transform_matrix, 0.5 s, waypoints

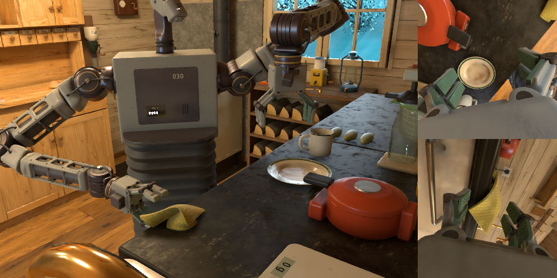R 500 -39 908, 69 72 -7, 6 4 100, 75. L 458 295 1106, 0 0 -100, 0 -100 0, 112. Camera 1309 7 1383, -94 10 -34, 12 99 -3
right matrix: -0.721 0.057 0.690 0.500 0.692 0.043 0.720 -0.039 0.011 0.997 -0.070 0.908; gripper: 0.075
left matrix: 1.000 0.000 -0.002 0.458 0.000 -1.000 -0.001 0.295 -0.002 0.001 -1.000 1.106; gripper: 0.112

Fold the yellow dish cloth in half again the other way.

right matrix: -0.721 0.057 0.691 0.500 0.693 0.044 0.720 -0.039 0.011 0.997 -0.071 0.914; gripper: 0.063
left matrix: 1.000 0.000 -0.002 0.458 0.000 -1.000 0.000 0.295 -0.002 0.000 -1.000 1.106
